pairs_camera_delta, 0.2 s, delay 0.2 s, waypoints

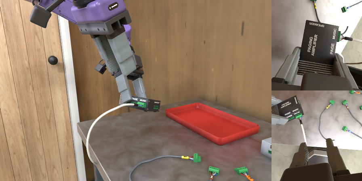R -29 -48 405, 32 81 50, 64 20 -75, 36. L -3 22 589, 25 92 -31, -60 -10 -79, 60. Camera 290, -4 -97 -25

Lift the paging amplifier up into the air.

R: position x=+10 y=+43 z=+79 rotation rx=+9.9 ry=-7.8 rz=-15.6 | L: position x=+0 y=-4 z=-1 rotation rx=-1.2 ry=+0.5 rz=+1.0 grip=-10
